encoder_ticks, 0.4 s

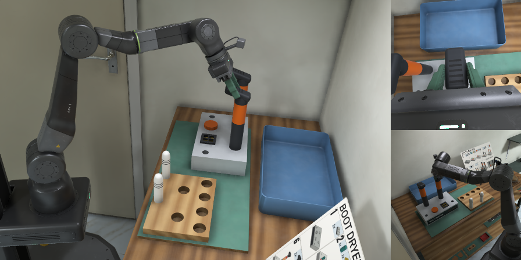R joints -15 27 57 -16 68 32, 687 41 1103, 51 -13 -85, -25 -97 -1, 41. Torso joints 300. Base. Camera 394 -1035 1673, 13 82 -55, 99 -12 5
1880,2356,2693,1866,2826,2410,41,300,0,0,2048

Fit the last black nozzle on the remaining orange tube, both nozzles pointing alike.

1880,2354,2688,1867,2834,2408,55,300,0,0,2048
